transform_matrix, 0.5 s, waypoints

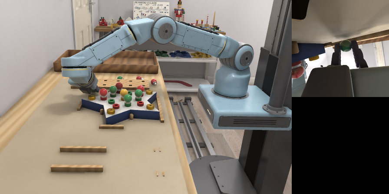R 652 141 800, -23 -70 -67, 95 -32 2, 25. Base. Camera 493 1129 1181, -4 -92 -38, -100 3 3
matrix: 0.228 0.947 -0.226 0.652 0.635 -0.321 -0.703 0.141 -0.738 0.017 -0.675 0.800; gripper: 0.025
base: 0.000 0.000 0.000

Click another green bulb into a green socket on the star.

matrix: 0.154 0.984 -0.087 0.635 0.825 -0.177 -0.536 0.167 -0.543 0.011 -0.839 0.880; gripper: 0.000
